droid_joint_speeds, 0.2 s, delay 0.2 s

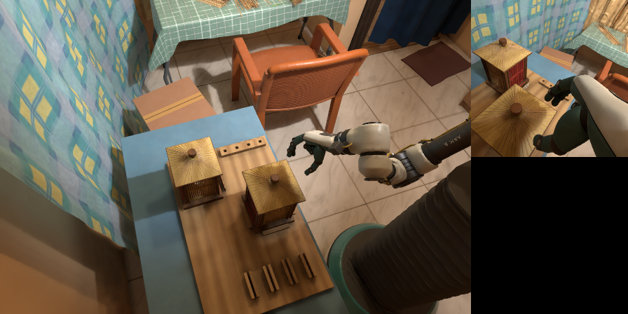R joints 24 9 116 -26 -109 74, 474 -364 322, 41 5 -91, 13 -99 0, 57, tips 15 11 125, 24 82 126, 7 83 126, -10 40 66, -22 39 59. Torso joints 431. Base. Camera 844 -23 1100, -23 -47 -85, -91 42 1

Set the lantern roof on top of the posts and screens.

done
